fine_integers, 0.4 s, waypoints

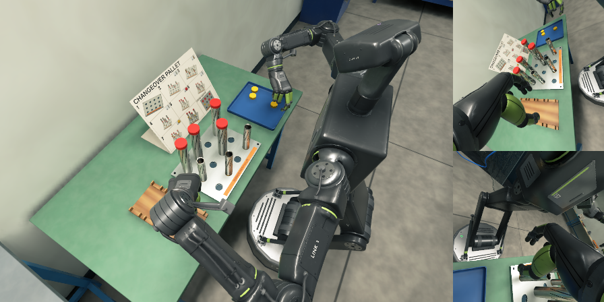R 262 -177 216, -1 19 -98, -77 62 12, 53, tips 15 13 124, 24 81 125, 7 81 125, -10 40 66, -22 39 60. L 353 387 336, 0 0 -100, -42 91 -1, 52, tips 15 -14 124, 24 -80 125, 6 -80 125, -10 -40 66, -22 -39 59. Base. Camera 164 597 977, 23 -51 -83, -92 -40 0
26243,-17682,21623,-13088,27599,2675,5313,1451,1294,12400,2360,8128,12531,665,8085,12523,-989,4005,6600,-2156,3948,5976,35285,38732,33609,-6753,30651,-88,5156,1501,-1355,12447,2361,-7992,12518,613,-8030,12505,-958,-4037,6627,-2162,-3925,5950,0,0,0

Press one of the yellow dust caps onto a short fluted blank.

31628,-24047,17056,-6732,30064,1848,5323,1465,1266,12401,2356,8083,12531,661,8093,12520,-994,4003,6565,-2091,3958,5900,35278,38713,33613,-6751,30649,-83,5198,1510,-1316,12371,2325,-8000,12468,670,-8061,12561,-958,-4038,6639,-2147,-3933,5946,19,5,-3
